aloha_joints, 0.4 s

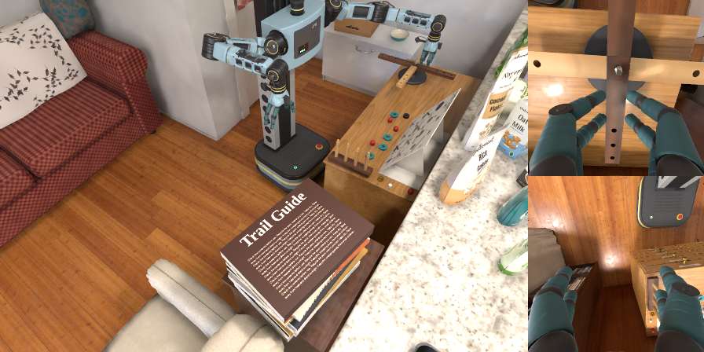R joints 35 119 -29 122 115 -85 -75, 322 -426 992, 0 0 -100, 0 100 0, 112, tips 19 -66 131, 19 66 131, -19 66 131, -19 -66 131. L joints 61 60 -55 46 73 -87 -98, 497 579 803, -1 0 -100, -18 98 0, 26, tips 19 21 131, 19 -21 131, -19 -21 131, -19 21 131. Torso joints 626. Base. Camera 1118 -1228 1972, -49 41 -77, 71 70 -8
[1.059, 1.040, -0.956, 0.799, 1.278, -1.515, -1.705, 0.23, 0.019, 0.021, 0.131, 0.019, -0.021, 0.131, -0.019, -0.021, 0.131, -0.019, 0.021, 0.131, 0.605, 2.085, -0.513, 2.135, 2.005, -1.476, -1.304, 1.00, 0.019, -0.066, 0.131, 0.019, 0.066, 0.131, -0.019, 0.066, 0.131, -0.019, -0.066, 0.131, 0.626, 0.000, 0.000, 0.000]

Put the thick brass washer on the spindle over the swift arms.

[0.960, 1.325, -0.882, 1.254, 1.407, -1.607, -1.249, 0.06, 0.019, 0.015, 0.130, 0.019, -0.012, 0.129, -0.019, -0.012, 0.129, -0.019, 0.012, 0.129, 0.606, 2.085, -0.514, 2.135, 2.006, -1.476, -1.304, 1.00, 0.019, -0.066, 0.131, 0.019, 0.066, 0.131, -0.019, 0.066, 0.131, -0.019, -0.066, 0.131, 0.626, 0.000, 0.000, 0.000]
